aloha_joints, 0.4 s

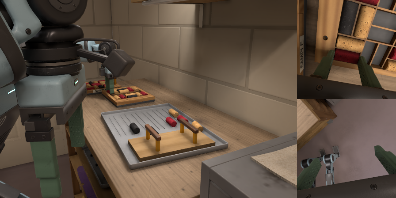R joints 145 73 -80 119 -70 112 -130, 403 -364 192, 0 0 -100, 0 -100 0, 110. L joints 139 104 -98 115 -91 97 -145, 340 556 42, 0 0 -100, 42 -91 0, 48. Torso joints 275. Base. Camera 509 -666 369, 2 95 -30, 100 -3 -2
[2.427, 1.820, -1.704, 1.999, -1.581, 1.690, -2.524, 0.44, 2.525, 1.279, -1.397, 2.080, -1.224, 1.950, -2.265, 1.00, 0.275, 0.000, 0.000, 0.000]

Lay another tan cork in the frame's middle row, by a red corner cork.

[2.427, 1.820, -1.704, 1.999, -1.581, 1.690, -2.524, 0.55, 2.525, 1.279, -1.397, 2.080, -1.224, 1.950, -2.265, 1.00, 0.275, 0.000, 0.000, 0.000]
